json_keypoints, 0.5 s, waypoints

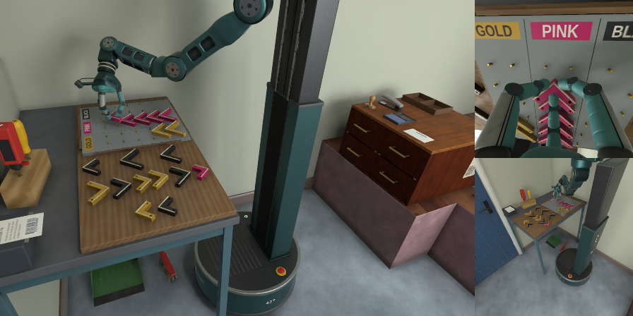R 527 -239 934, 4 12 -99, -49 -86 -12, 17, tips 0 -17 152, 15 9 152, -14 8 152. Base. Camera 559 945 1487, -37 -75 -55, -91 40 6
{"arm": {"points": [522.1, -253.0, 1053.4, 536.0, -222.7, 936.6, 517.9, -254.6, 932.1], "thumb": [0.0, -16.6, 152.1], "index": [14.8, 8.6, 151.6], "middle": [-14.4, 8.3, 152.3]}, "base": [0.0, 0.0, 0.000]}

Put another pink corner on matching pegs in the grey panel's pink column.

{"arm": {"points": [522.8, -256.2, 1041.8, 533.4, -232.9, 924.1, 522.4, -252.2, 921.4], "thumb": [0.0, -7.7, 148.0], "index": [4.8, 3.5, 147.6], "middle": [-1.4, -0.7, 145.5]}}
